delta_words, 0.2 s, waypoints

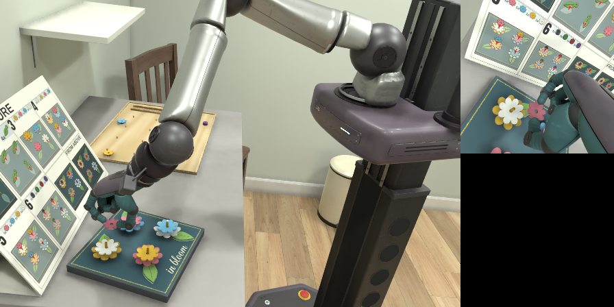R -179 537 641, 0 100 -2, -96 1 30, 13, tips 18 27 107, 18 65 108, 6 44 66, -10 42 59, -21 41 53. Base. Camera 1429, 5 48 88, 99 -11 0

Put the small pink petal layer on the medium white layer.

R left 5 down 11 near 29 ccw 1 close 13t499502498i500496498m500500501r500500502l500500500 B500499500
